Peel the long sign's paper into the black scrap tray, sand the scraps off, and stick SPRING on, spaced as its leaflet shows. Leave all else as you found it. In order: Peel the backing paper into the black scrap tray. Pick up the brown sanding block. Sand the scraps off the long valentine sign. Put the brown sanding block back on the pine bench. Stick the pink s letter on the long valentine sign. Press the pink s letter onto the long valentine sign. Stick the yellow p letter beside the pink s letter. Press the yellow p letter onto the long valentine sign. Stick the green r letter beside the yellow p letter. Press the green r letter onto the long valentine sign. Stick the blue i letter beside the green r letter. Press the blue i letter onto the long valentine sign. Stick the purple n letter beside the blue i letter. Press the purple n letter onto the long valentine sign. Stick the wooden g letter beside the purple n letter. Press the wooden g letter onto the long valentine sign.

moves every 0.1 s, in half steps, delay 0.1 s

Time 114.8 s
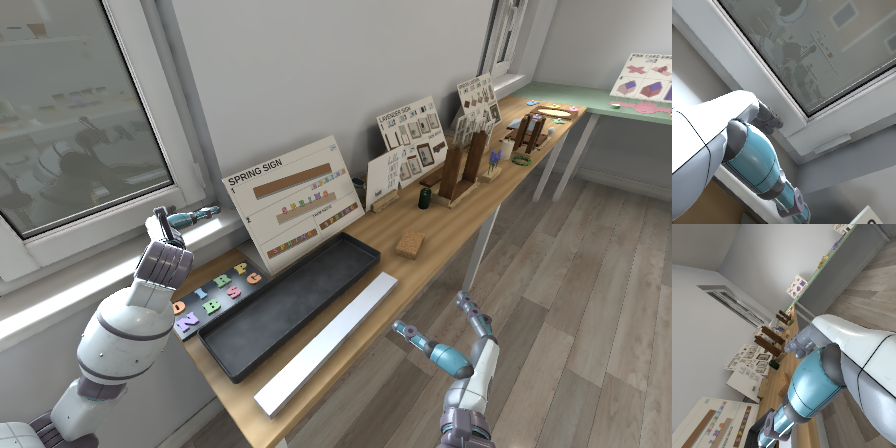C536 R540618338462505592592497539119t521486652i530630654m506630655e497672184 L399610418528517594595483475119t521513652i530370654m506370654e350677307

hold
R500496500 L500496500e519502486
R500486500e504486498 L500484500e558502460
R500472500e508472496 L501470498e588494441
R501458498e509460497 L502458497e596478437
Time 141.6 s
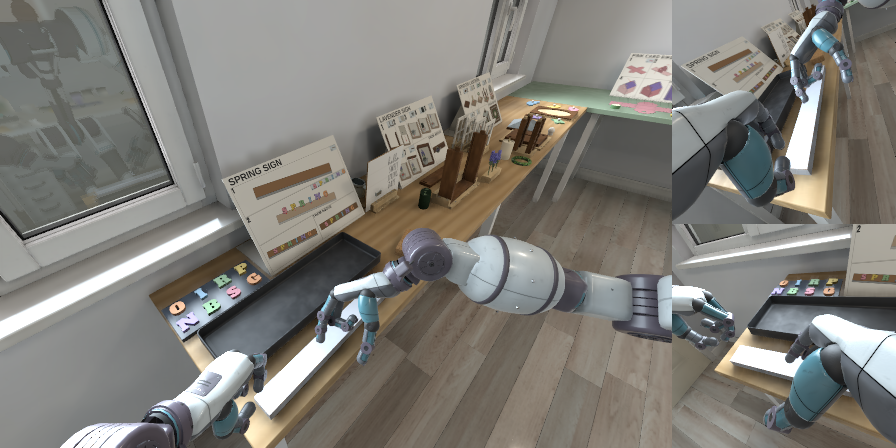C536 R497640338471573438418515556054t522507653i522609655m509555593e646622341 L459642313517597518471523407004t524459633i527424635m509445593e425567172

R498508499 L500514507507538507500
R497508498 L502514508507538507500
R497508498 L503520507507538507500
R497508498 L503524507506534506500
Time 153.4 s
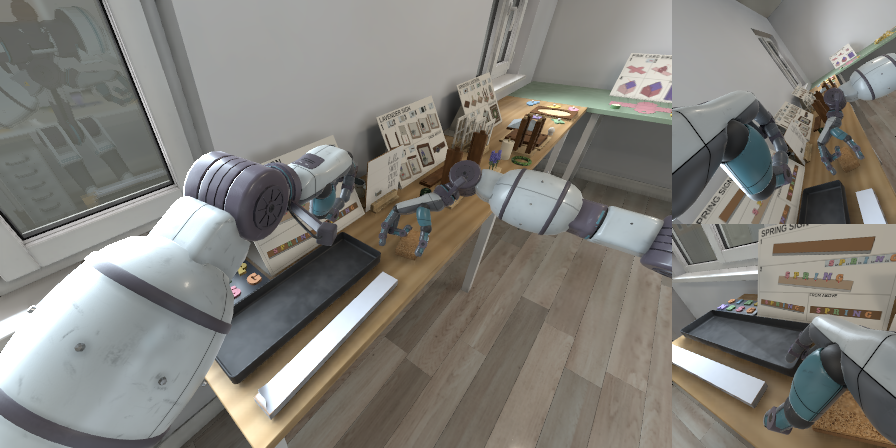C536 R543638415469574440413503549056t522506653i522611655m509555593e663599358 L500570370520585549458553426000t523450633i528434635m509446585e425582234

R559504595503496502500 L476426546506492499500
R557504594503498502500 L473428547506492502500
R551502585503498502500 L471432543506492502500
R542502570 L474438538504492501500
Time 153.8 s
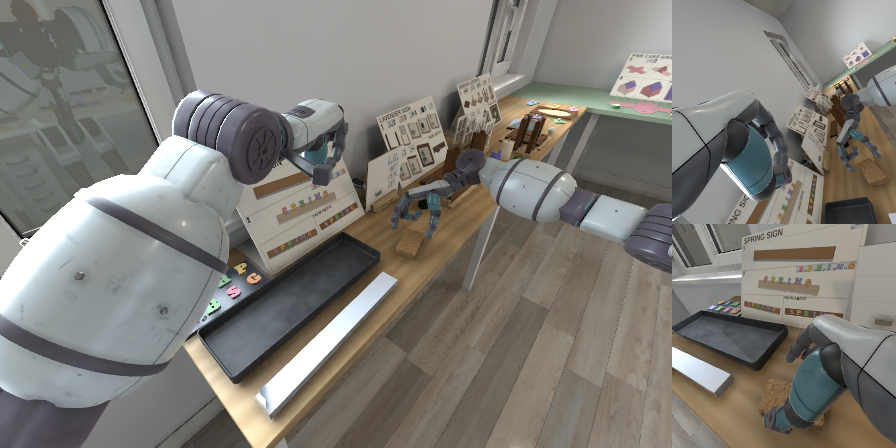C536 R555638435468574441412500547056t522506653i522611655m509555593e657596364 L495555379517583553462556426000t523450633i528434635m509446585e425577245

R527502545 L480456525504494501500
R511502519 L491478513
Lt500499499
hold
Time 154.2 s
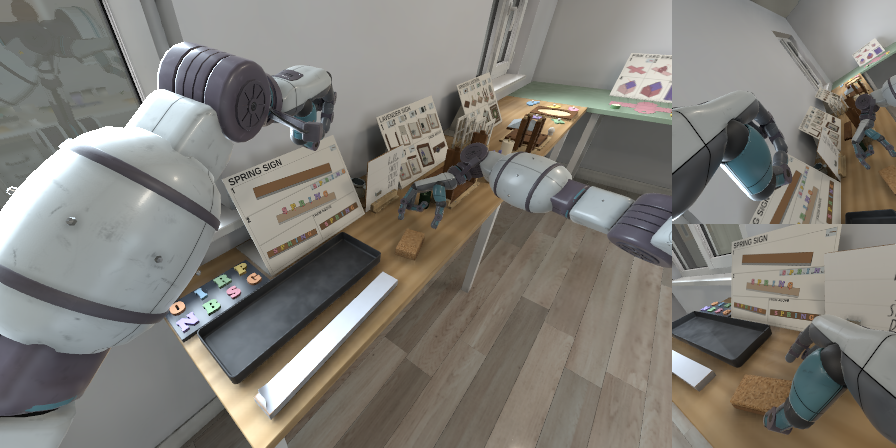C536 R559639443468574441412499547056t522506653i522611655m509555593e653595366 L491547384515582556464557426000t523450633i528434635m509446585e425575249

hold
L495514489497502501500t501501499i500498500m500500501
L485534476496508502500t500508500i499491500m500500504
R500500500 L473556458492512504500t500515501i498484501m500500507
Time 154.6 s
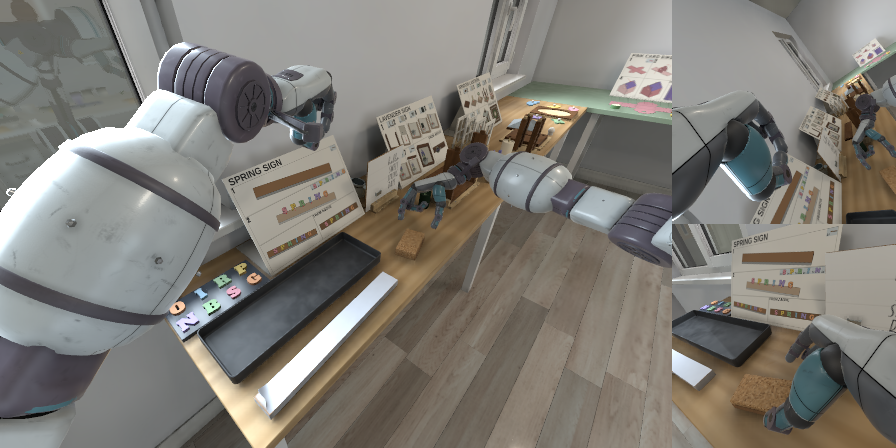C536 R559639443468574441412499547056t522506653i522611655m509555593e654595366 L491549383515582555463556426000t523451632i528433635m509446585e424575245

L466572443489516505500t500515501i498485501m500500507
L463580437489518505500i499491500e481496417
L462586435488518504500
L460586437487518505500t501501500
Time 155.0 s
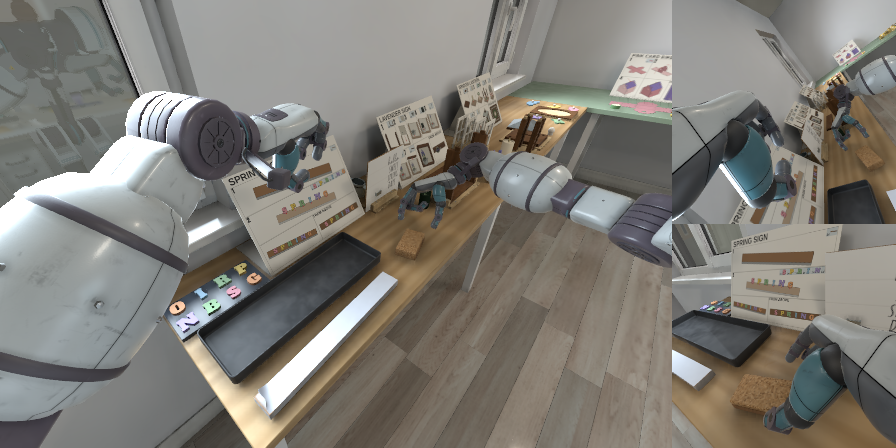C536 R559639443468575441412499547056t522506653i522611655m509555593e654595366 L484564371518586548453550427015t524466633i526417636m509446593e420575229

L460588437487520505500i499501500
L462586435487520505500t500499500
L462586435487520505500
L463586437486520507500t500499500i500501500
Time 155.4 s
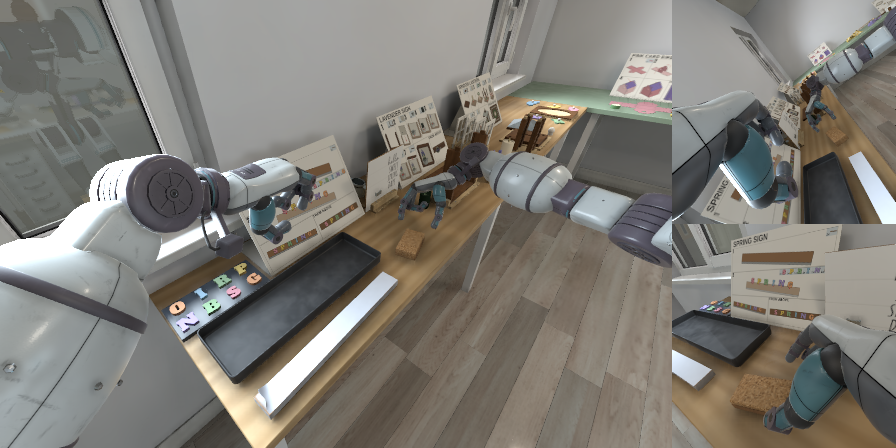C536 R559639443468574441412499547056t522506653i522611655m509555593e654595366 L477581358520590538442542430015t524466633i526418635m509446593e420576215

L463588437486520507500t500499500
L463586437487518505500
L460586437487518505500e501496455
L462586435486518507500
